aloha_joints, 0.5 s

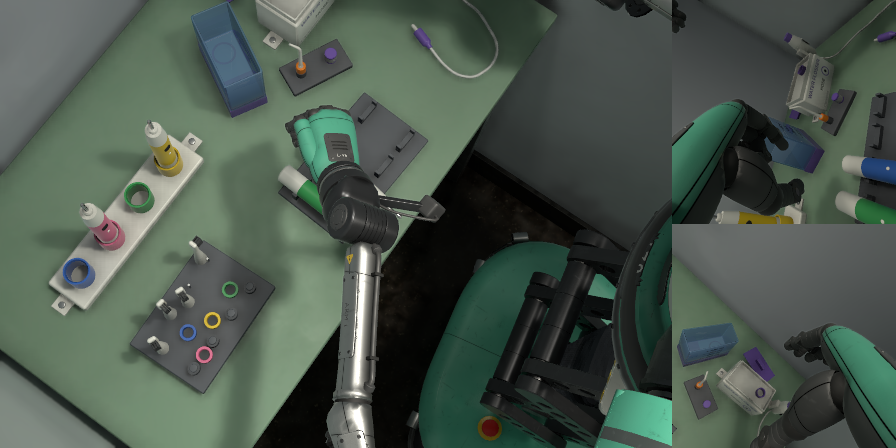R joints 66 27 -21 96 34 -109 22, 575 -224 354, 0 0 -100, 100 0 0, 96, tips 15 -12 123, 21 106 124, 4 106 125, -13 107 122, -28 104 102. L joints 80 39 -90 107 40 -36 20, 531 -27 153, 45 -8 -89, -40 87 -28, 22, tips 15 -21 124, 15 -72 125, 6 -44 74, -10 -40 66, -21 -39 60. Torso joints 284. Base. Camera 344 348 1309, 9 -24 -97, -91 -42 2
[1.396, 0.680, -1.572, 1.876, 0.692, -0.621, 0.342, 0.23, 0.015, -0.021, 0.124, 0.015, -0.072, 0.125, 0.006, -0.044, 0.074, -0.010, -0.040, 0.066, -0.021, -0.039, 0.060, 1.157, 0.470, -0.361, 1.674, 0.599, -1.902, 0.390, 1.00, 0.015, -0.012, 0.123, 0.021, 0.106, 0.124, 0.004, 0.106, 0.125, -0.013, 0.107, 0.122, -0.028, 0.104, 0.102, 0.284, 0.000, 0.000, 0.000]

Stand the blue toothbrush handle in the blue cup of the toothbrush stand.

[1.561, 0.576, -1.756, 1.858, 0.917, -0.647, -0.081, 0.23, 0.015, -0.021, 0.124, 0.015, -0.073, 0.125, 0.006, -0.044, 0.074, -0.010, -0.040, 0.066, -0.021, -0.039, 0.060, 1.157, 0.470, -0.360, 1.674, 0.599, -1.902, 0.390, 1.00, 0.015, -0.012, 0.123, 0.021, 0.106, 0.124, 0.004, 0.106, 0.125, -0.013, 0.107, 0.122, -0.028, 0.104, 0.102, 0.284, 0.000, 0.000, 0.000]
